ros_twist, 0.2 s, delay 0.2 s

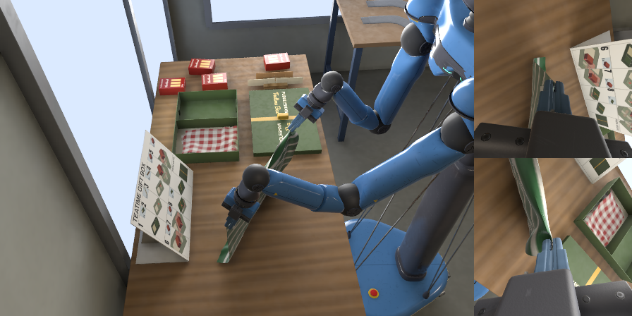R 481 -132 278, 56 11 -82, 75 -49 45, 2. L 705 283 280, 36 3 -93, 83 -48 30, 3. Base. Camera 633 1012 1397, 4 -66 -75, -100 -1 -4

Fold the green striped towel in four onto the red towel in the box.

right_twist: {linear: {x: -0.138, y: 0.072, z: -0.108}, angular: {x: 0.02, y: 0.32, z: 0.03}}
right_gripper: {position: 0.000}
left_twist: {linear: {x: -0.138, y: 0.074, z: -0.111}, angular: {x: 0.01, y: 0.17, z: -0.01}}
left_gripper: {position: 0.000}
cmd_vel: {linear: {x: 0.000, y: 0.000}, angular: {z: 0.00}}
